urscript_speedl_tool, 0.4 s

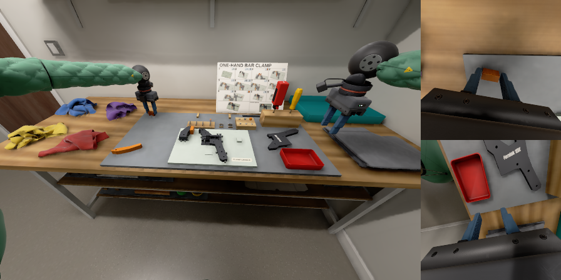R 428 280 423, 0 100 0, 6 0 100, 43. L -355 398 765, 0 100 0, 96 0 -26, 42. Base. Head 3 38. Camera 435, 0 63 78, 100 0 0

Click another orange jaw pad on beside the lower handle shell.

speedl(in_tool([0.000, 0.000, 0.000, 0.00, 0.00, 0.00]), a=5) # right
rq_move(154) # right
speedl(in_tool([0.000, -0.001, -0.011, 0.00, 0.00, 0.00]), a=5) # left
rq_move(200) # left
set_base([0.000, 0.000, 0.000])
set_head([0.00, 0.00])
